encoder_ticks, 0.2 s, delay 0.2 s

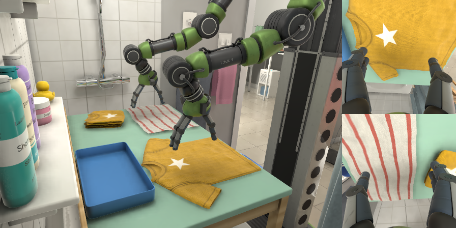R joints 11 28 47 -8 -115 -12, 538 -327 900, 0 0 -100, 100 0 0, 126, tips 0 -75 146, 12 74 147, -12 74 147. L joints -13 29 47 9 -115 14, 537 103 900, 0 0 -100, -100 0 0, 126, tips 0 75 145, 12 -74 147, -12 -74 147. Torso joints 816. Base. Camera 908 693 1238, -41 -85 -34, -91 42 3
2178,2372,2588,1957,739,1909,126,0,-75,146,12,74,147,-12,74,147,1904,2374,2584,2149,742,2202,126,0,75,145,12,-74,147,-12,-74,147,816,0,0,2048

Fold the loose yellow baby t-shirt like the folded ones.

2179,2369,2594,1956,737,1908,126,0,-75,146,12,74,147,-12,74,147,1903,2371,2591,2149,740,2203,126,0,75,145,12,-74,147,-12,-74,147,816,13,0,2048
